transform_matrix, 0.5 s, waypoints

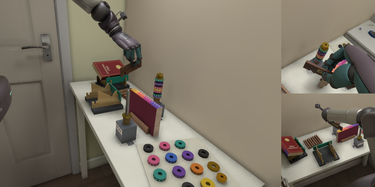R 605 119 229, 26 9 -96, 54 -84 6, 1, tips 15 39 123, 23 54 125, 7 55 124, -10 43 56, -22 41 51. Camera 325 -567 414, 39 83 -40, 92 -39 8
matrix: 0.801 0.540 0.259 0.605 0.535 -0.840 0.094 0.119 0.268 0.063 -0.961 0.229; gripper: 0.001; thumb: 0.015 0.039 0.123; index: 0.023 0.054 0.125; middle: 0.007 0.055 0.124; ring: -0.010 0.043 0.056; little: -0.022 0.041 0.051

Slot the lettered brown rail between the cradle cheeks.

matrix: 0.414 0.890 0.190 0.525 0.887 -0.441 0.136 0.124 0.205 0.112 -0.972 0.272; gripper: 0.000; thumb: 0.017 0.055 0.117; index: 0.022 0.046 0.121; middle: 0.005 0.048 0.121; little: -0.021 0.041 0.051
